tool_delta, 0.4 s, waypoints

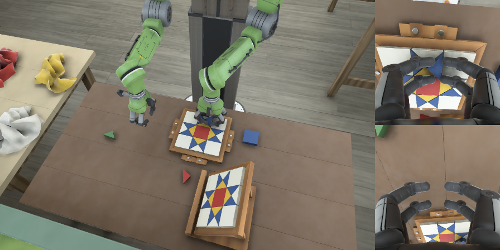R -209 851 587, 0 100 0, 36 0 93, 22, tips 19 -19 131, 18 19 130, -18 19 131, -18 -19 131. L 52 882 584, 0 100 0, 97 0 -24, 11, tips 19 15 131, 18 -12 131, -18 -11 130, -18 13 131. Base. Camera 914, -4 84 54, 100 4 0

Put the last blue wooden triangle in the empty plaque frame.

R500500500500500500501t500500500i500500500m500500500r500499500 L500500507500500501489t500495497i501510494m501509495r501489493 B500500500
